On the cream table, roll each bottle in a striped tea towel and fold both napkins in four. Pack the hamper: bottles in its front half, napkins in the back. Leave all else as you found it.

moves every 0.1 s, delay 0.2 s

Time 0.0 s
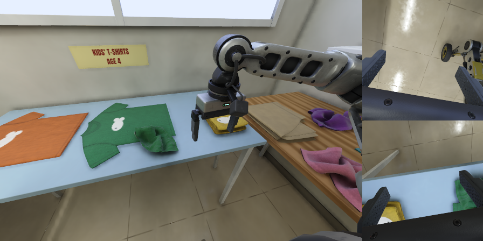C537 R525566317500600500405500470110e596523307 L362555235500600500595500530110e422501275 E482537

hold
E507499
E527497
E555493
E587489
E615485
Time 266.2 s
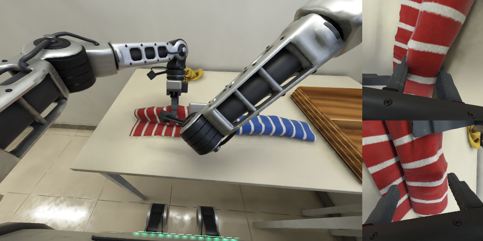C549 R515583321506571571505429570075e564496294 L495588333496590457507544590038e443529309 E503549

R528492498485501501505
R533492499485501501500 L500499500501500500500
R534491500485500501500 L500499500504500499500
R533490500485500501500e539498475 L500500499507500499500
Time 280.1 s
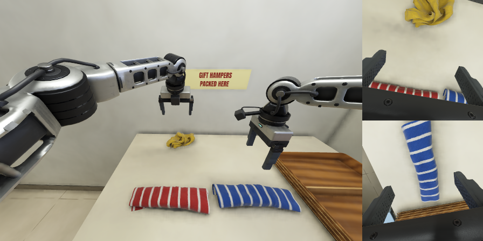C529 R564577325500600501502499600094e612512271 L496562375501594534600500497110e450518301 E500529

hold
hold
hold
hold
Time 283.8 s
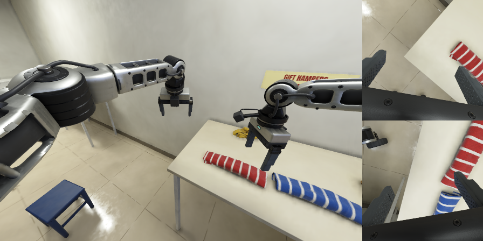C529 R564578325500600501502499600094e610512275 L495563375501594534600500497110e446518299 E500529

B500500583
B500500582
B500500581
B500500580
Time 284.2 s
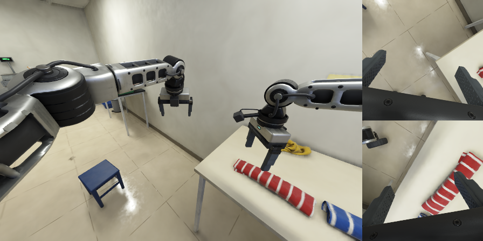C529 R564578325500600501502499600094e610512275 L495563375501594534600500497110e446518299 E500529

B500500579
B500500576
B500500573
B500500569
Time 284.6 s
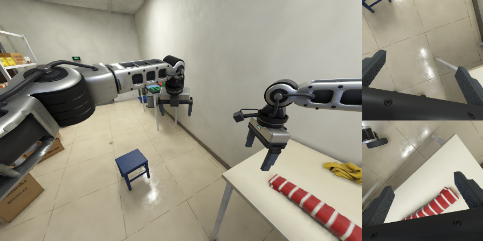C529 R564578325500600501502499600094e610512275 L495563375501594534600500497110e446518300 E500529

B500500565
B500500561
L501500500 B500500556
B500500550
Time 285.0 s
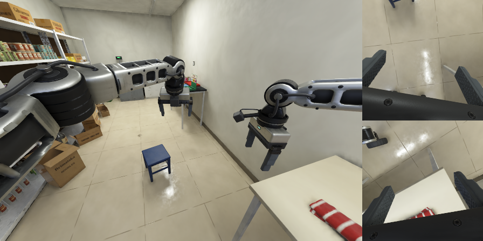C529 R564578325500600501502499600094e610512274 L495563375501594534600500497110e447518300 E500529

B500500545
R501500500 B500500539
B500500532
L501500500 B500500526
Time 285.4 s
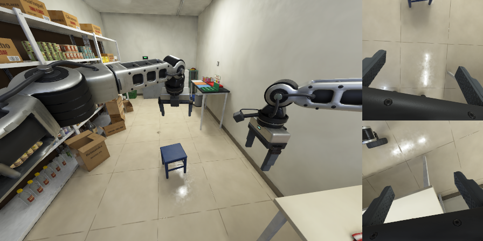C529 R564578325500600501502499600094e611512273 L495563375501594534600500497110e448518300 E500529

R501500499 B500500519
L501500499 B500500512
L501500499 B500500505
L501499500 B503500501
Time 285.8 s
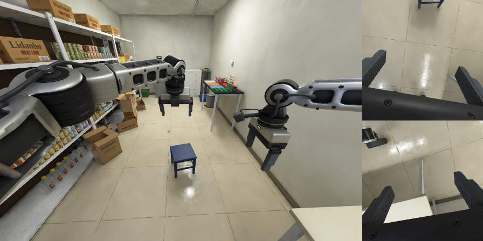C529 R564578325500600501502499600094e612512272 L496563375501594534600500497110e449518301 E500529

B508500500
B514500500
B521500500
L500501501 B528500501
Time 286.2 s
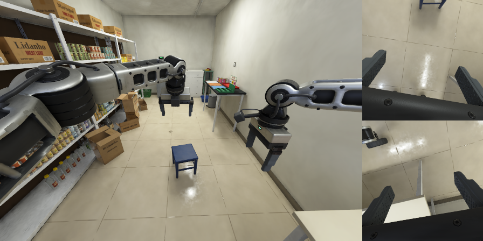C529 R564578325500600501502499600094e612513273 L496563375501594534600500497110e449518302 E500529

B534500501
B539500500
B544500500
B549500501
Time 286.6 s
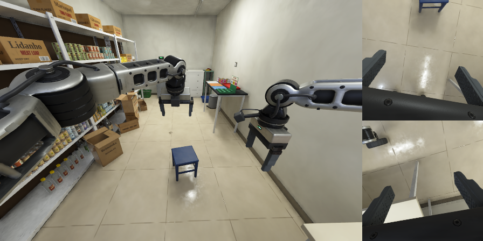C529 R564578325500600501502499600094e612513274 L496563375501594534600500497110e449518304 E500529

B553500501
B558500500
B561500500
B564500501
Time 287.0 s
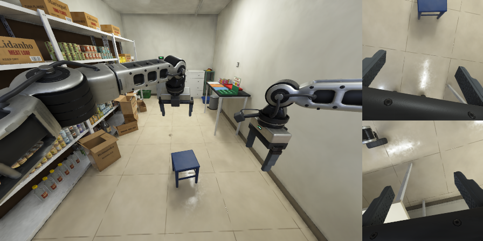C529 R564578325500600501502499600094e612513275 L496563375501594534600500497110e449518305 E500529

B567500501
B570500500
B571500500
B571500501
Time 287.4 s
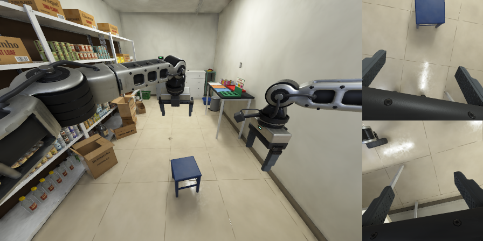C529 R564578325500600501502499600094e612513275 L496563375501594534600500497110e449518305 E500529

B572500501
B572500501
B570500501
B569500500
